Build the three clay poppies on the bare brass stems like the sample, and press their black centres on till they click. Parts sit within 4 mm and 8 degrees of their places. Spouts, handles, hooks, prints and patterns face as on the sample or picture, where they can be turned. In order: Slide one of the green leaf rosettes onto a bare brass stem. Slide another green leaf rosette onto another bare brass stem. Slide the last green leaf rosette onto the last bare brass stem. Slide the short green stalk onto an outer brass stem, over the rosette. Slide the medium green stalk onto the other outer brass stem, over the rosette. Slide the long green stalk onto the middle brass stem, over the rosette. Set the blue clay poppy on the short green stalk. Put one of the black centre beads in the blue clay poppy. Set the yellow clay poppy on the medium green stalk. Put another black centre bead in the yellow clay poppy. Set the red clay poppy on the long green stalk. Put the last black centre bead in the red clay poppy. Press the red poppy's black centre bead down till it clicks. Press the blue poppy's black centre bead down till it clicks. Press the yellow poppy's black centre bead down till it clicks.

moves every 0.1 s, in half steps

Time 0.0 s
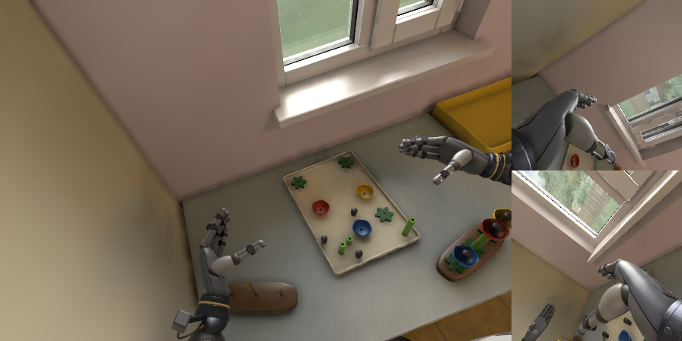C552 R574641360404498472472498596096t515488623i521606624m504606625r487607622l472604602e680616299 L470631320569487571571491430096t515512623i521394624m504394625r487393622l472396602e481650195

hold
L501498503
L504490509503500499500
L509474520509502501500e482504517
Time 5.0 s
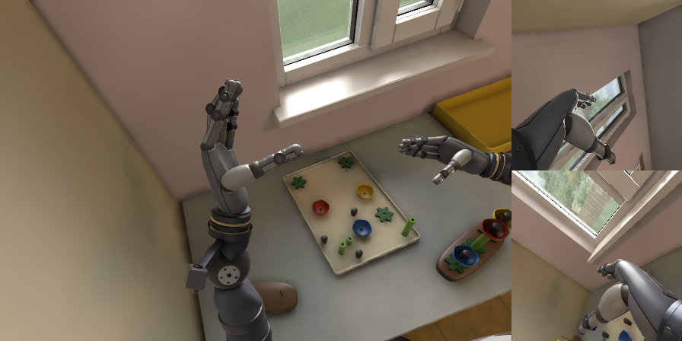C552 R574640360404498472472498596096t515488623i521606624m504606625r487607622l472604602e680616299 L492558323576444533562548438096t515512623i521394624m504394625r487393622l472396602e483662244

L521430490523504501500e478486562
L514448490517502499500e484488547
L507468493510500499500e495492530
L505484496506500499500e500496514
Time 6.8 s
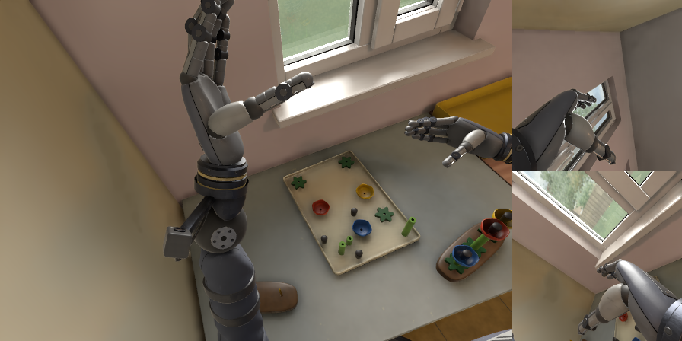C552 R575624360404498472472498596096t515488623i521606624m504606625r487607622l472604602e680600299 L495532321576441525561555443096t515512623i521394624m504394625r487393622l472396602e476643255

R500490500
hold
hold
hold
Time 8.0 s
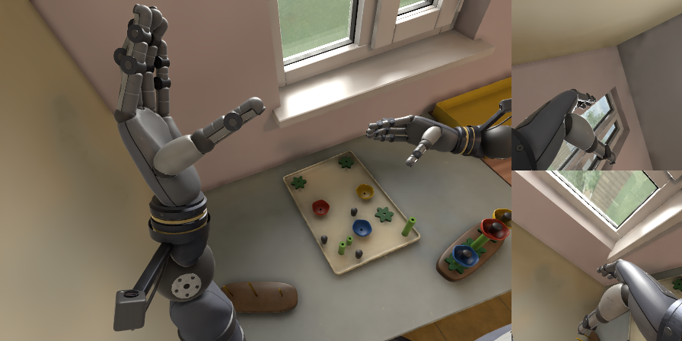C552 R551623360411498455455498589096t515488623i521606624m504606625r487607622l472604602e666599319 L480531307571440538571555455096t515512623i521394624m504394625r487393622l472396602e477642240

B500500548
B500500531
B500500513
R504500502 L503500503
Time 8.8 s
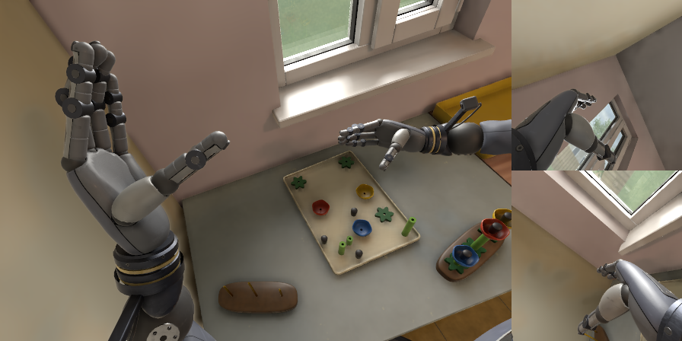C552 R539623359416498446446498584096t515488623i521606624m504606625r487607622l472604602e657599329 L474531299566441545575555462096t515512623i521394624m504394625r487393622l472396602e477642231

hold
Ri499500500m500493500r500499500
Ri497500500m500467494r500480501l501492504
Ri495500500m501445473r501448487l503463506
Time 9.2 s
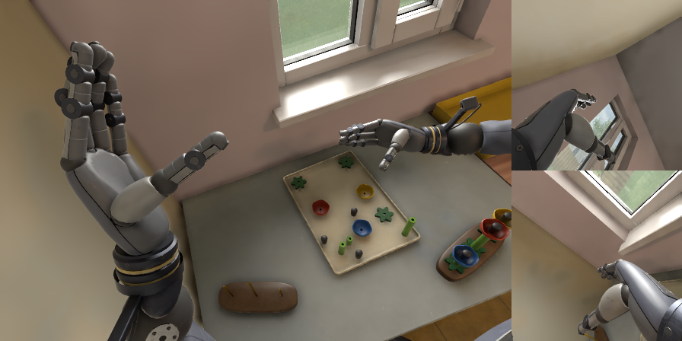C552 R539623359416498446446498584096t515488623i520606624m504592625r487600622l472602603e657599329 L474531299566440545575555462096t515512623i521394624m504394625r487393622l472396602e477642231

Rm502451457r502439457l507440486
Ri497500500m501475462r502461448l506449460
Rr502488463l507477456
Rm501498493r501499489l501496476
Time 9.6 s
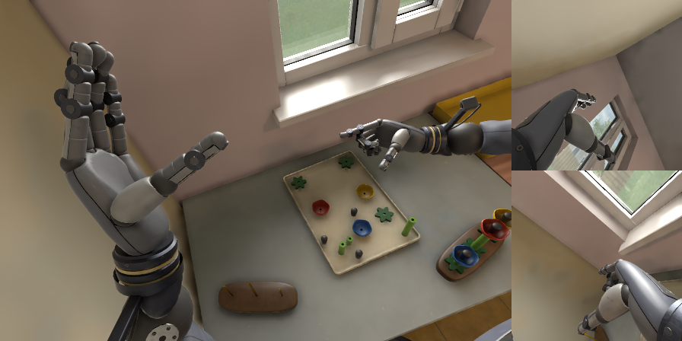C552 R539623358416498446446498584071t515488623i515605624m506544579r490540571l479538571e657599329 L474531299566440545575555462096t515512623i521394624m504394625r487393622l472396602e477642231

Rm501499495r500500498l500500492
R501502501t500504501i500492501r500500497l500501495
R502510509500504494500t500512501i500484501
R505520517502508487500t500513501i500485501
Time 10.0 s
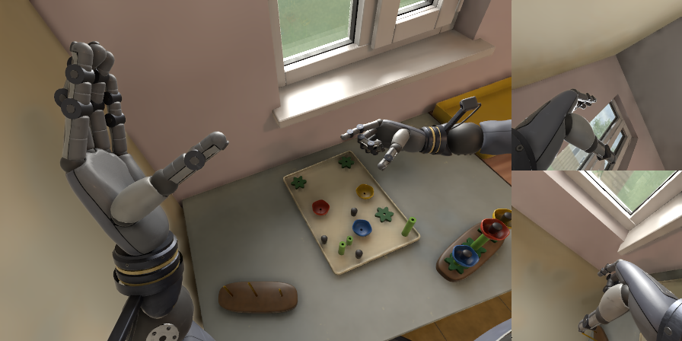C552 R539624359415499447447499585061t515493624i515595625m507543575r490540567l479539560e657598329 L474531299566440545575555462096t515512623i521394624m504394625r487393622l472396602e477642231

R508536530504512480500t500513500i500487500
R510548539506516473500t500512500i500487500
R512554543505518469500t500513500i500489500
R510556545506518468500t500512500i500495500
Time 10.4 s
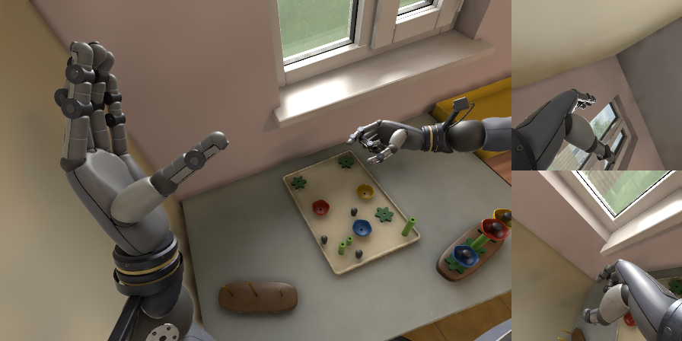C552 R541634367411517457457504590035t515510624i515578625m507543575r490540566l479539560e658596330 L474531299566440545575555462096t515512623i521394624m504394625r487393622l472396602e477642231

R511556546506518468500t500504500i500496500
R511556546506520468500t501515498i502482497m500500498r500501498l500500498
R510556545506520468500t500502500i500499500m500501500r500501500l500499500
R509556543505518469500
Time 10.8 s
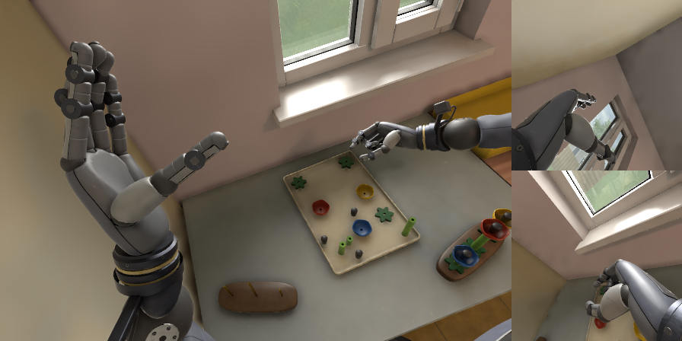C552 R544647378413539471472509596017t516523624i516567624m507543573r490540565l479539559e655595333 L474531299566440545575555462096t515512623i521394624m504394625r487393622l472396602e477642231

R510556545505518469500m500500501l500500501
R509556546506520468500
R509558546506520468500
R507556544505518466500
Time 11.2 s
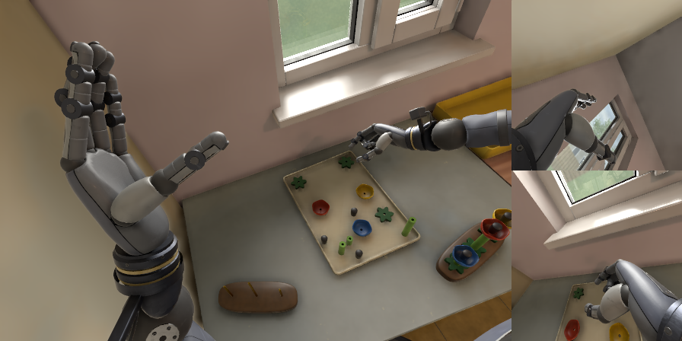C552 R546661388421560484488510599026t515518624i515575625m507543574r490541566l479539560e650595338 L474531299566440545575555462096t515512623i521394624m504394625r487393622l472396602e477642231

R507556544505518466500
R509556546506518468500e456510526
R507558544506518468500e452516524
R506556546506520468500e446520521
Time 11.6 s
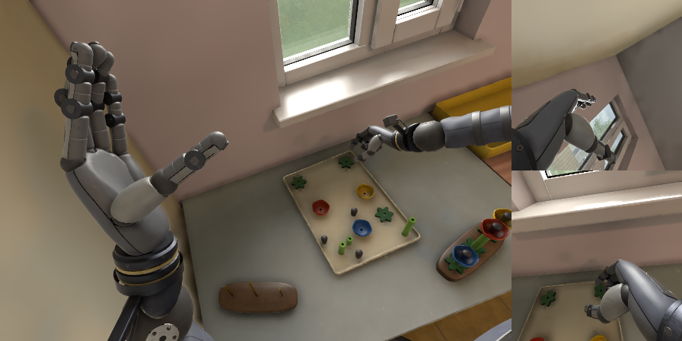C552 R549674399437577496503507600026t515518624i515575625m507543574r490541566l479539560e641596344 L474531299566440545575555462096t515512623i521394624m504394625r487393622l472396602e477642231

R507558544505520469500e444524518
R507556542506518471500e441526515
R504544534506514476500
R501528523504510483500
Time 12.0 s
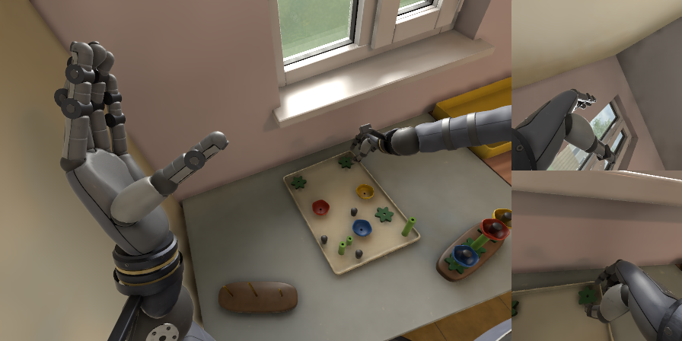C552 R551686408454589506516501599026t515518624i515575625m507543574r490541566l479539560e629601347 L474531299566440545575555462096t515512623i521394624m504394625r487393622l472396602e477642231

R502514511
R501504501500502497500
R501500499
hold
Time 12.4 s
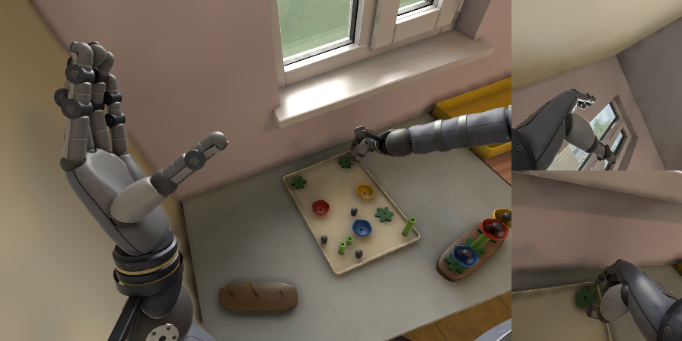C552 R551688409458590508519500598026t515518624i515575625m507543574r490541566l479539560e626603347 L474531299566440545575555462096t515512623i521394624m504394625r487393622l472396602e477642231

R497500500
R490512501
R483524502500502500500
R480532502
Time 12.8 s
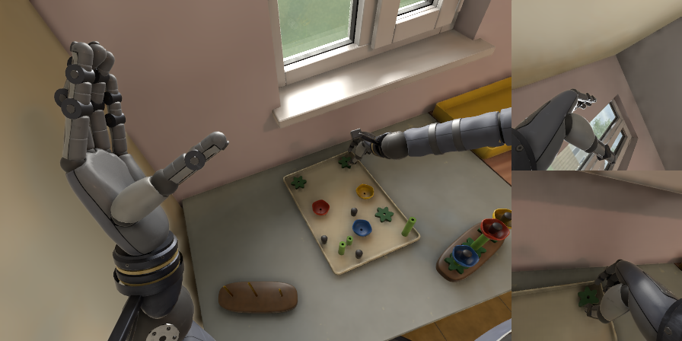C552 R549690409458590508519500598026t515518624i515575625m507543574r490541566l479539560e624605347 L474531299566440545575555462096t515512623i521394624m504394625r487393622l472396602e477642231

R480534502500502500500t500505500i500496500
R489534499t500506500i500495500
R496528498i500495500
R501514499t500499500i500495500
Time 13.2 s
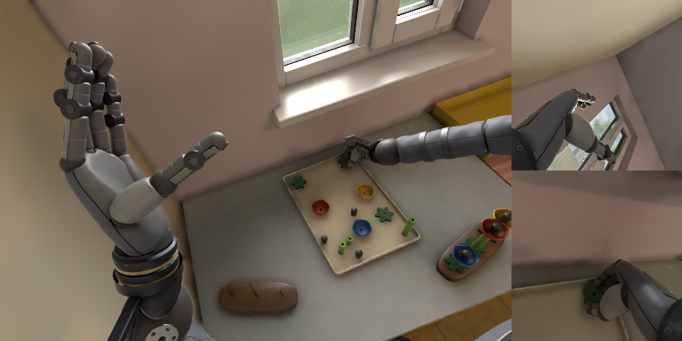C552 R547697410458590509520500598020t516522625i515572626m507543574r490541566l479539560e618609346 L474531298566440545575555462096t515512623i521394624m504394625r487393622l472396602e477642231

Rt499505499i500495499m500500499l500500499
Rt499509498i501492498m500500497r500500497l500500498
Rt499511498i501491498l501500497
Rt499511498i501490498m500500497r500500497
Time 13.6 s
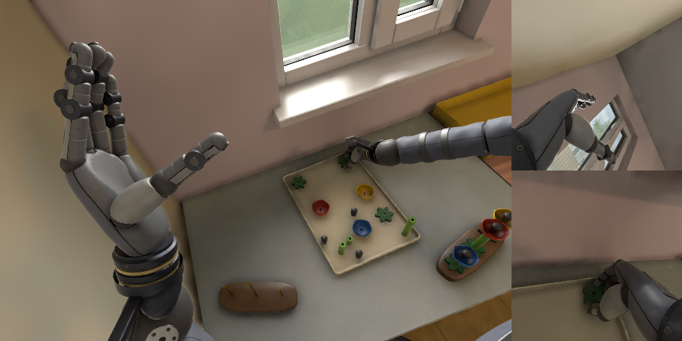C552 R547697410458590509520500598019t516523624i515570625m507543572r490541564l479539558e618609346 L474531298566440545575555462096t515512623i521394624m504394625r487393622l472396602e477642231

Rt499512498i501489498m500500497r500500497l501501497
Rt499513497i501488497m500500497
Rt499514497i501487497m500500497r500500497l500500498
R500504500t500515497i502486497m500500497r500500497l500500498
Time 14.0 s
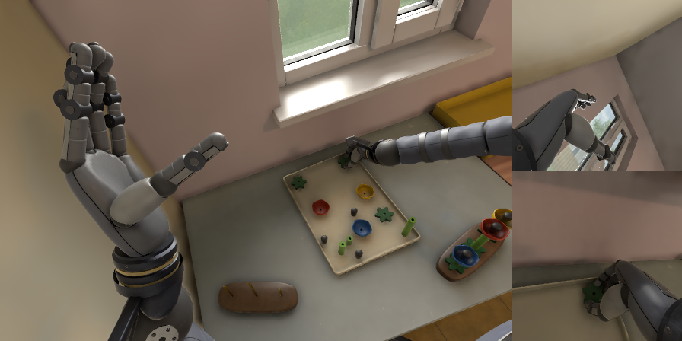C552 R547697410458590509520500598018t516523624i515570625m507543568r491541560l479540554e618609346 L474531298566440545575555462096t515512623i521394624m504394625r487393622l472396602e477642231

R500490500t499516496i502485496m500500497l500500498
R498474494m500500497r499501498l500501498e514482509
R486460472t500513497i501487497r499501498e521478508
R472458444501498499500t501508499i501492499m500501498l500501499e521484503
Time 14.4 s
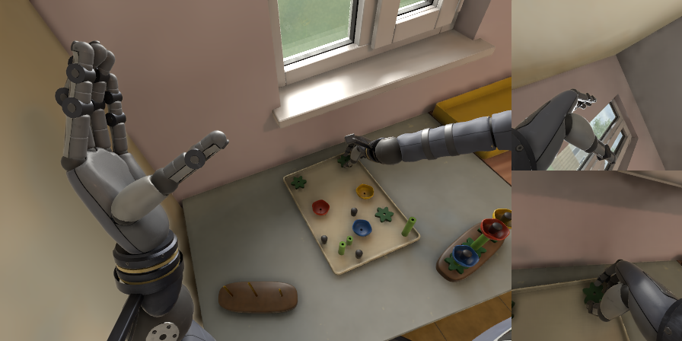C552 R545691405458590508520500598018t514524624i515570625m507544564r490541557l479541552e621606347 L474531299566441545575555462096t515512623i521394624m504394625r487393622l472396602e477642231

R459466421500496500500t501507499i501493499r500501499l500501499e514496498
R453476408500496500500t502509498i502491498m500501499e506506495
R451484402500494500500t502511498i502489498r500501499e496514493
R449484403500494500500t501513497i501488497r500501499e488516492
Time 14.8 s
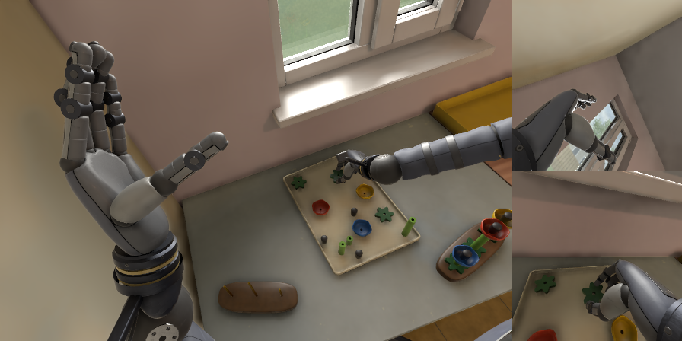C552 R535686386458590507517500599019t515523624i516570625m507545563r490542556l478542551e622607346 L474531299566440545575555462096t515512623i521394624m504394625r487393622l472396602e477642231

R449484403499496501500t501511498i501490498e482520492
R451484402500496500500t501507499i501494499e476522492
R451484402500494500500i501494499e469524492
R449482403500494500500m500500501r500500501e465524491
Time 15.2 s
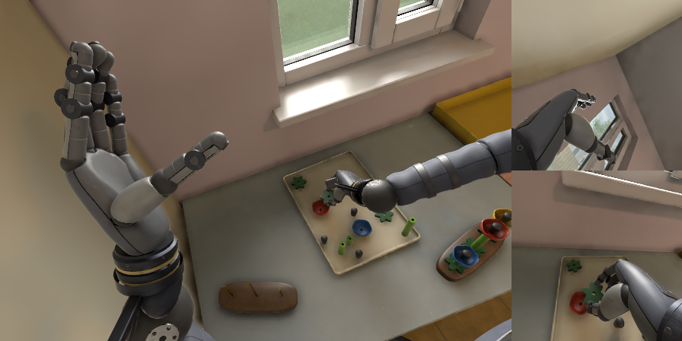C552 R524682365458590506513499599019t515523624i516570625m507545563r490543556l478542551e617612344 L474531299566440545575555462096t515512623i521394624m504394625r487393622l472396602e477642231

R451484402500494500500l500500501e460528488
R451484402e453528486
R449484403500496500500e447530483
R449484403500494500500e443530478
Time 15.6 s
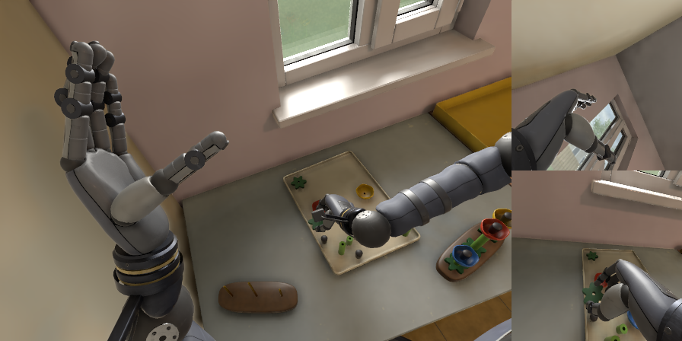C552 R513679344457590505510499600019t515523624i515570625m507545564r490543557l478542552e607618341 L474531299566440545575555462096t515512623i521394624m504394625r487393622l472396602e477642231

R451484402500494500500e441530475
R451484402497496500500e437530471
R451482402499496501500e433528466
R452482404500494500500e431526462
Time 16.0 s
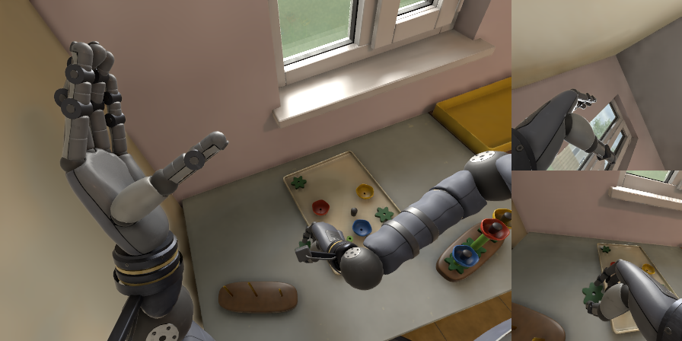C552 R504675325457590503507500600019t515523624i515570625m507545564r490543557l478542552e594624335 L474531299566440545575555462096t515512623i521394624m504394625r487393622l472396602e477642231

R453484408500494500500e433524458
R455486417500496500500e436520458
R467490436500496500500e451512466
R480494459
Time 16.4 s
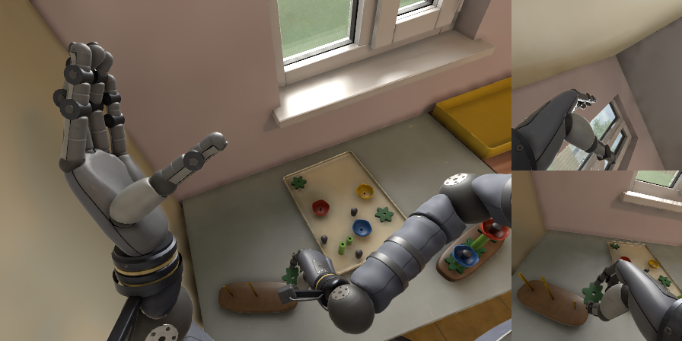C552 R495672308457590502503500600019t515523624i515570625m507545564r490543557l478542552e581629326 L474531299566440545575555462096t515512623i521394624m504394625r487393622l472396602e477642231

R491496481
hold
hold
hold
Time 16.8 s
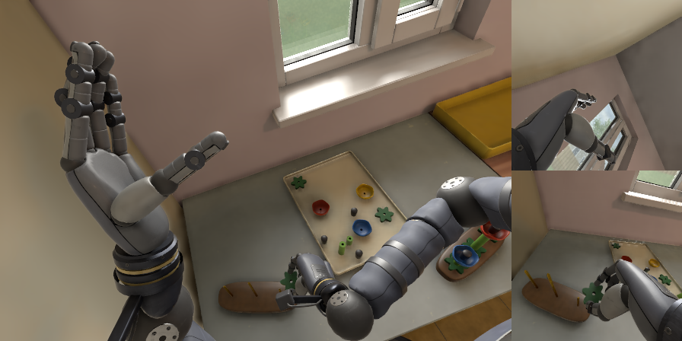C552 R493672305457590501503500600019t515523624i515570625m507545564r490543557l478542552e579629325 L474531299566440545575555462096t515512623i521394624m504394625r487393622l472396602e477642231

R490500498
R479500494500502500500
R469502490500504500500
R464506489500504500500
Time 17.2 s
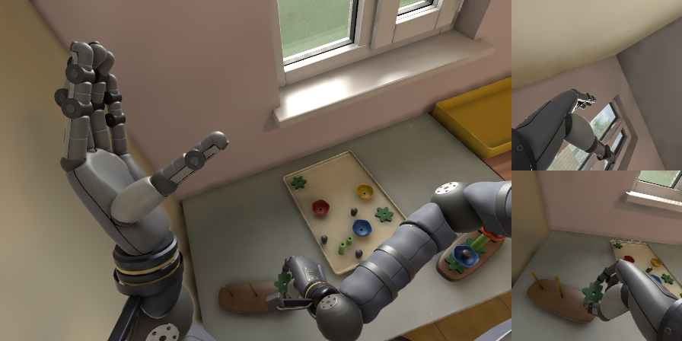C552 R490672304457590502504500600019t515523624i515570625m507545564r490543557l478542552e575629322 L474531299566440545575555462096t515512623i521394624m504394625r487393622l472396602e477642231

R474510491
R488516495499502501500
R496518498e495500497
R500516500
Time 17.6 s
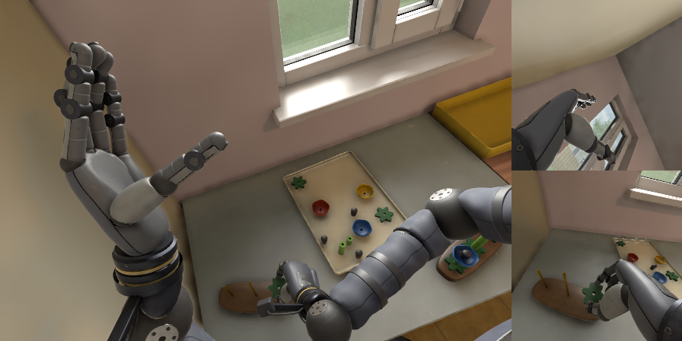C552 R485676303457590502506500600019t515523624i515570625m507545564r490543557l478542552e572630319 L474531299566440545575555462096t515512623i521394624m504394625r487393622l472396602e477642231

R501510501
hold
R500500500
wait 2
R500502500
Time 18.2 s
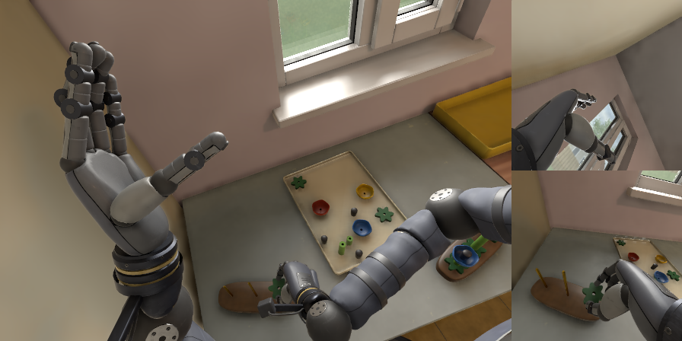C552 R486677303457590502506501600019t515523624i515570625m507545564r490543557l478542552e572630319 L474531299566440545575555462096t515512623i521394624m504394625r487393622l472396602e477642231

R500504500
R500508500
R500508500
hold
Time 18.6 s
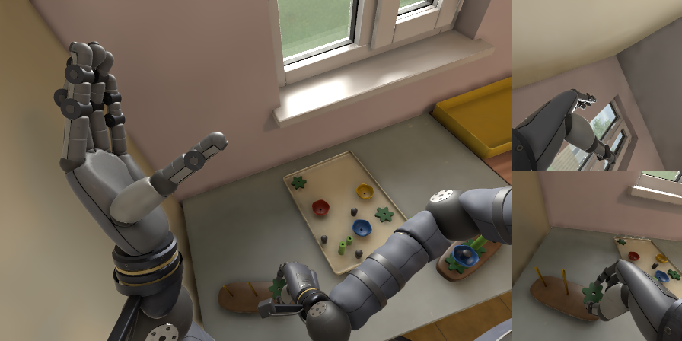C552 R486678303457590502506501600019t515523624i515570625m507545564r490543557l478542552e573630319 L474531299566440545575555462096t515512623i521394624m504394625r487393622l472396602e477642231

hold
R500500500
hold
R500502500
R500510500
R501520499t502508499i500494499
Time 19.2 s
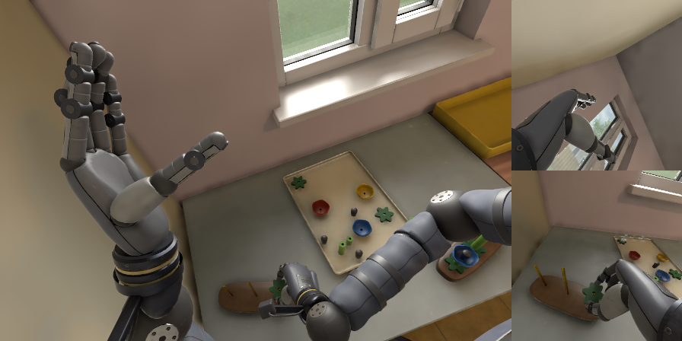C552 R486680303457590502506501600019t515523625i515570625m507545564r490543557l478542552e573631319 L474531299566440545575555462096t515512623i521394624m504394625r487393622l472396602e477642231

R503534500
R500544500
R500546500e499506490
R500538500
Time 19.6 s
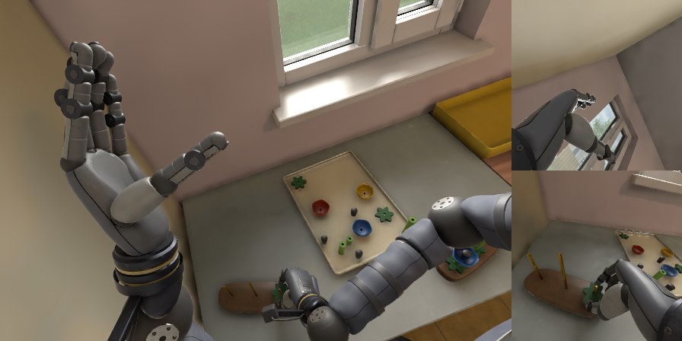C552 R486689303457590502506500600019t516523625i515570625m507545564r490543557l478542552e573632316 L474531299566440545575555462096t515512623i521394624m504394625r487393622l472396602e477642231

R500526500
R500518500t500505499i501495499
Rt500502500i500498500
Rt500499500i500501500
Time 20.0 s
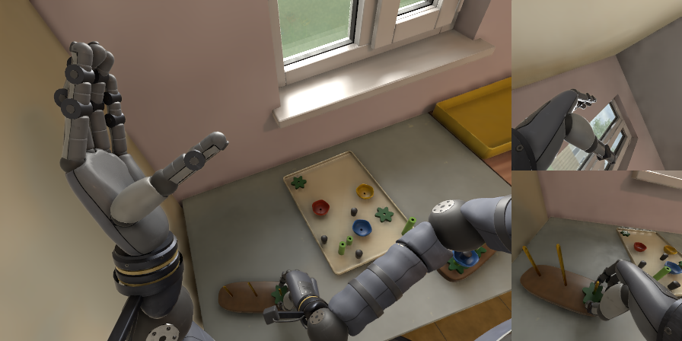C552 R486692303457590502506501600020t516523625i514571626m507545564r490543557l478542552e573633315 L474531299566440545575555462096t515512623i521394624m504394625r487393622l472396602e477642231

Rt500498500i500502500
Rt500497500i500503500
Rt500496500i500504500
Ri500502500
Rm500499505r500498504l501498503
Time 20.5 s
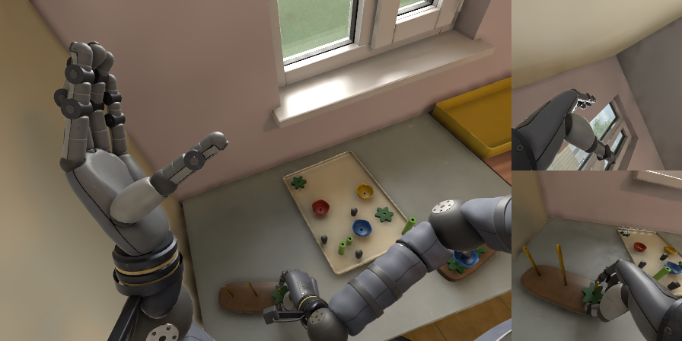C552 R486692303457590502506501600026t516519625i514575626m507545564r490543557l478542552e573633315 L474531299566440545575555462096t515512623i521394624m504394625r487393622l472396602e477642231

Rt499500500m500500506r500499504l500499503
Rm500500506r500499504l501498505
Rm500499505r500500503
Rm500499504r500500503l501499503
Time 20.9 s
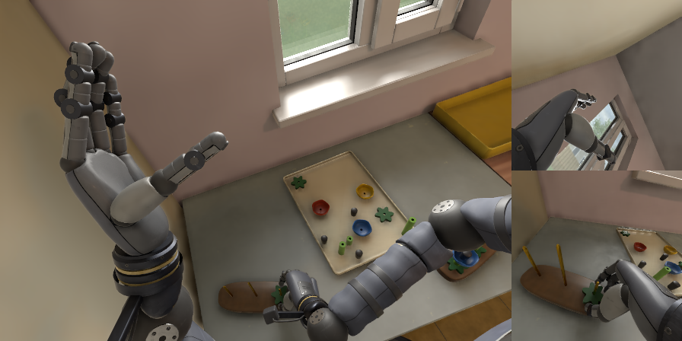C552 R486692303457590502506501600026t515519625i514575626m507544571r490541562l479539557e573633315 L474531299566440545575555462096t515512623i521394624m504394625r487393622l472396602e477642231

Rr500500502
R501498499r500500502l500500502
R503486500
R510472502r500499501
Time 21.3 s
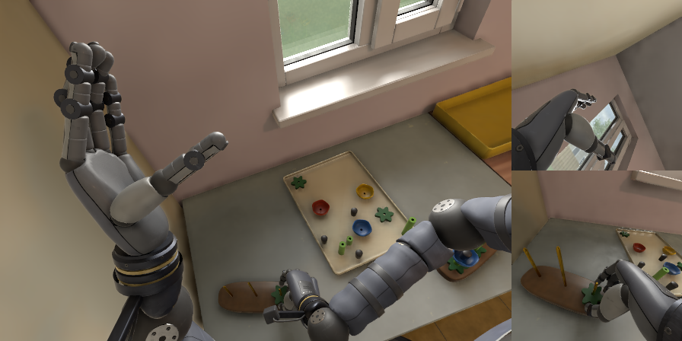C552 R486690303457590502506500600025t515519625i514575626m507543574r490541565l479539560e574633315 L474531299566440545575555462096t515512623i521394624m504394625r487393622l472396602e477642231

R538464509r500499501e529494530
R570468521e555492544
R587476541501498499500e578488554
R592482555e587482556
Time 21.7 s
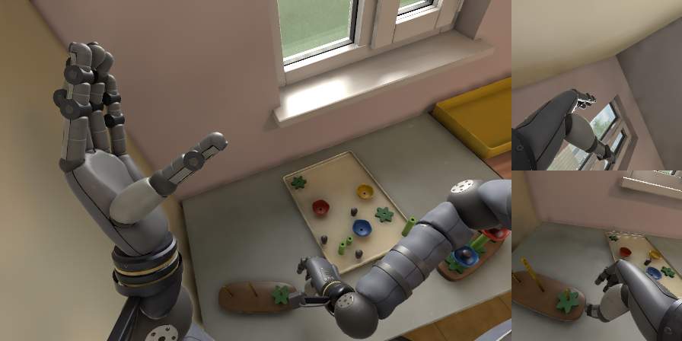C552 R501684309457590502505500600025t515519625i515575626m507543574r490540566l479539560e584631324 L474531299566440545575555462096t515512623i521394624m504394625r487393622l472396602e477642231

R590484562e593474554
R588484563e595468550
R587484565499498499500e596460545
R588486563e598454541
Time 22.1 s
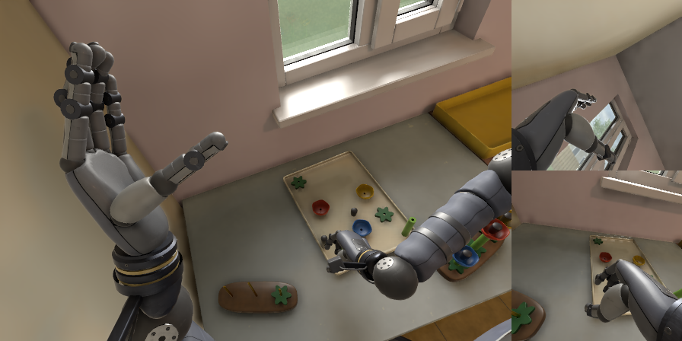C552 R520680323458591501504501600025t515519625i515575626m507543574r490540566l479539560e605624335 L474531299566440545575555462096t515512623i521394624m504394625r487393622l472396602e477642231

R590486565501498499500e599448533
R590486565501498499500e598444526
R588486563e599438519
R588484563e597434510
